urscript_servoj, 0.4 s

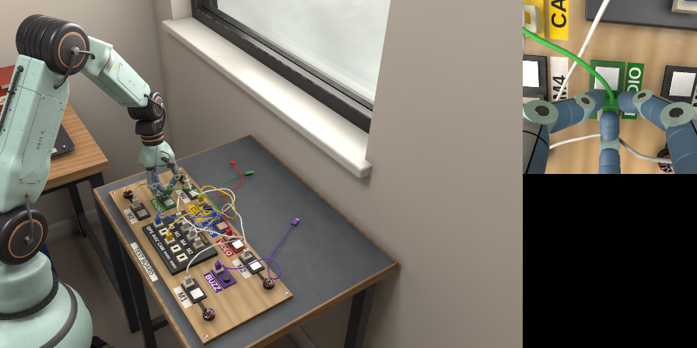R joints -9 21 113 -16 45 -113, 394 20 53, -10 -19 -98, -69 72 -7, 11, tips 0 -14 147, 11 9 147, -10 6 145. Torso joints 228. Base. Camera -310 -828 934, 64 46 -61, 59 -81 0
servoj([-0.1518, 0.3645, 1.9727, -0.2791, 0.7847, -1.9694])
rq_move(236)
set_thumb([0.000, -0.014, 0.147])
set_index([0.011, 0.009, 0.147])
set_middle([-0.010, 0.006, 0.145])
set_torso([0.228])
set_base([0.000, 0.000, 0.0000])

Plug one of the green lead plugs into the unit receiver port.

servoj([-0.1554, 0.3704, 1.9659, -0.2782, 0.7879, -1.9670])
rq_move(255)
set_thumb([0.000, -0.005, 0.143])
set_index([0.002, 0.001, 0.142])
set_middle([-0.006, 0.003, 0.142])
